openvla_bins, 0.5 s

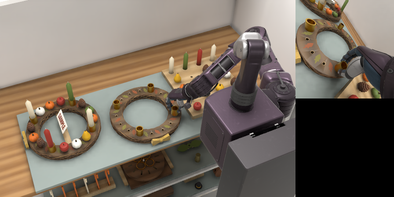R 109 42 1533, 1 69 72, -81 -42 42, 22, tips 13 22 104, 20 55 105, 5 56 105, -8 36 47, -18 35 43. Base. Camera 2074, -1 -69 -72

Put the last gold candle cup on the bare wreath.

128 131 131 128 128 128 22 128 128 128 128 128 128 128 128 128 128 128 128 128 128 128 128 128 128
